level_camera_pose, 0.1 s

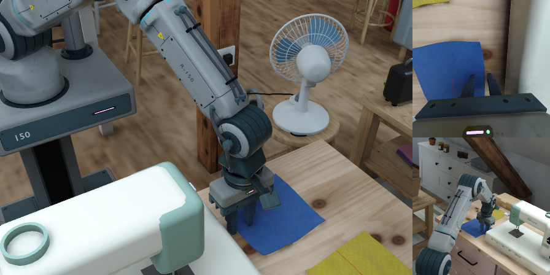R 61 655 555, 1 100 0, -85 1 -53, 27. Camera 1428, 0 62 78, 100 1 0
R515664389501600500415501447027

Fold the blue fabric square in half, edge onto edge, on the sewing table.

R515664389500600500415500447022
